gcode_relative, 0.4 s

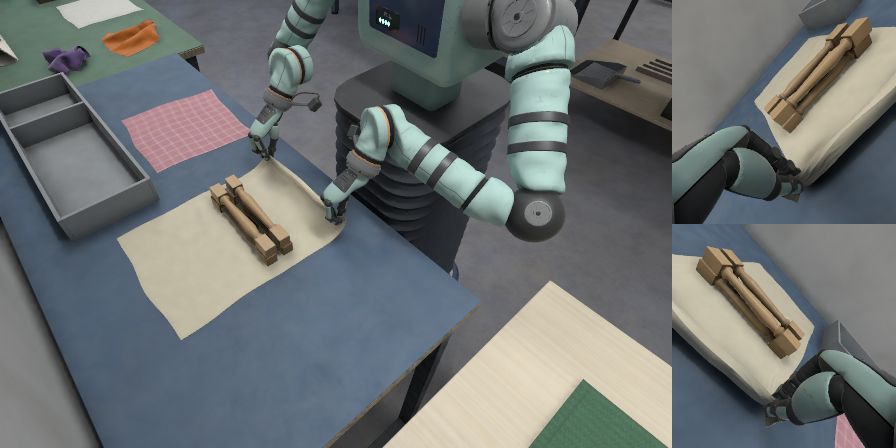R 354 -123 47, -1 0 -100, 100 -1 -1, 0, tips 14 33 105, 16 44 106, 6 40 106. L 356 126 47, -2 0 -100, -100 2 2, 0, tips 13 -32 106, 20 -41 105, 3 -40 105. Base. Camera 725 559 679, -42 -50 -75, -76 65 0

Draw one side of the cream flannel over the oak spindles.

T1 G91 G1 X51.6 Y-0.7 Z43.4 A0.0 B8.0 C0.0 S0.0
T2 G91 G1 X52.5 Y-3.4 Z45.0 A0.2 B8.3 C0.0 S0.3
